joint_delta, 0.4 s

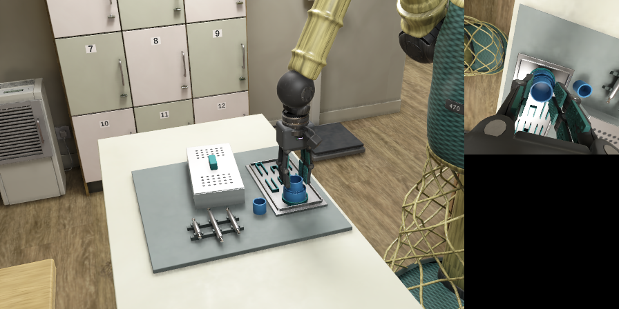R joints 147 -10 7 117 10 -30 -72, 643 -109 90, 0 0 -100, 96 -27 0, 39. Torso joints 625. Base. Camera 1325 762 763, -44 -76 -48, -85 52 -4

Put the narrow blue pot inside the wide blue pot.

R485500500500499516501497 B500500500
